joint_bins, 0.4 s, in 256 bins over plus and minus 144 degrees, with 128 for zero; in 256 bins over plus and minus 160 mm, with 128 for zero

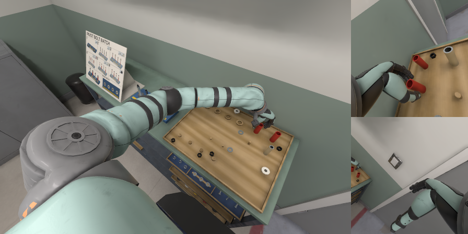R joints 104 99 -51 106 140 -117 75, 405 -353 507, 0 0 -100, 100 0 0, 81, tips 13 -10 103, 18 89 104, 3 90 105. L joints 64 27 -58 69 76 -59 22, 594 25 53, 0 0 -100, -72 70 0, 34, tips 13 -16 104, 20 -62 105, 6 -63 105. Torso joints 279. Base. Head 40 47. Camera 99 50 582, 45 44 -77, 64 -76 -6

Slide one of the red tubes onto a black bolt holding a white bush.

128 128 128 128 128 128 128 255 128 128 128 128 128 128 128 128 128 127 126 128 125 127 131 126 106 128 128 128 128 128 128 128 128 128 128 128 128 128 128 128
